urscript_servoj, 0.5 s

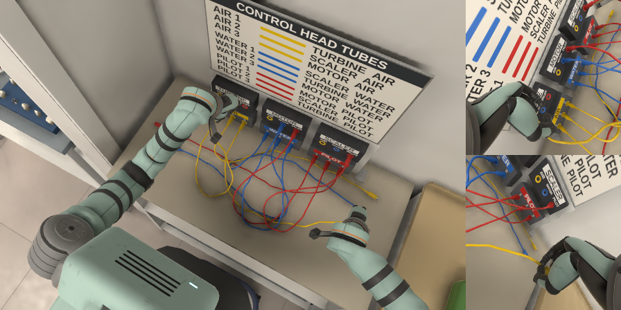R joints 47 76 -52 131 70 -99 94, 429 -294 145, -1 -24 -97, 100 -1 -1, 0, tips 15 32 90, 16 44 92, 5 37 54. L joints 47 14 -9 106 67 -136 54, 530 139 216, 6 15 -99, -93 37 0, 8, tips 15 -25 91, 15 -54 91, 5 -37 62. Torso joints 317. Base. Camera 99 -122 1130, 34 19 -92, 47 -88 -1
servoj([0.8222, 1.3266, -0.9018, 2.2868, 1.2284, -1.7336, 1.6450]) # right
rq_move(255) # right
set_thumb([0.015, 0.032, 0.090]) # right
set_index([0.016, 0.044, 0.092]) # right
set_middle([0.005, 0.037, 0.054]) # right
servoj([0.8139, 0.2363, -0.1541, 1.8579, 1.1709, -2.3692, 0.9421]) # left
rq_move(230) # left
set_thumb([0.015, -0.025, 0.091]) # left
set_index([0.015, -0.054, 0.091]) # left
set_middle([0.005, -0.037, 0.062]) # left
set_torso([0.317])
set_base([0.000, 0.000, 0.0000])

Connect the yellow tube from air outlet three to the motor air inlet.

servoj([1.0024, 1.1044, -0.9071, 2.2111, 1.3445, -1.7054, 1.3679]) # right
set_thumb([0.018, 0.051, 0.078]) # right
set_index([0.021, 0.025, 0.078]) # right
servoj([0.8133, 0.2362, -0.1536, 1.8595, 1.1720, -2.3708, 0.9430]) # left
rq_move(231) # left
set_index([0.014, -0.054, 0.092]) # left
